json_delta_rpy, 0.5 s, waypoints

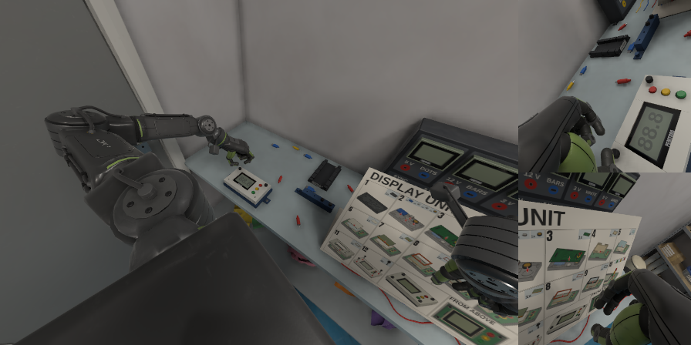R 403 -101 202, 0 0 -100, 76 -65 0, 19, tips 15 30 124, 24 64 125, 6 64 125, -10 41 66, -22 39 59. L 312 516 68, 1 -4 -100, -93 36 -2, 9, tips 18 -30 106, 18 -64 107, 7 -44 74, -10 -40 66, -21 -40 59. Base. Head 53 49. Camera 68 66 597, 39 53 -75, 80 -60 0

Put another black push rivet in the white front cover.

{"right": {"position": {"x": 0.4, "y": -0.3, "z": -0.2}, "rotation": {"roll": 0.1, "pitch": 0.0, "yaw": 0.0}, "grip": 0.19, "thumb": {"thumb_x": -0.1, "thumb_y": 0.0, "thumb_z": 0.0}, "index": {"index_x": 0.0, "index_y": 0.2, "index_z": 0.0}, "ring": {"ring_x": 0.0, "ring_y": -0.1, "ring_z": -0.2}, "little": {"little_x": 0.2, "little_y": 0.0, "little_z": -0.8}}, "left": {"position": {"x": 90.2, "y": -169.1, "z": -0.2}, "rotation": {"roll": 0.9, "pitch": -0.8, "yaw": -5.8}, "thumb": {"thumb_x": 0.0, "thumb_y": 0.5, "thumb_z": 0.4}, "index": {"index_x": 0.0, "index_y": 0.5, "index_z": 0.5}, "middle": {"middle_x": 0.0, "middle_y": -0.2, "middle_z": -0.5}, "ring": {"ring_x": 0.0, "ring_y": -0.1, "ring_z": 0.2}, "little": {"little_x": -0.6, "little_y": 0.0, "little_z": -0.5}}, "base": {"forward": 0.0, "left": -0.1, "turn_left": 0.0}, "head": {"pan": -0.1, "tilt": 0.0}}
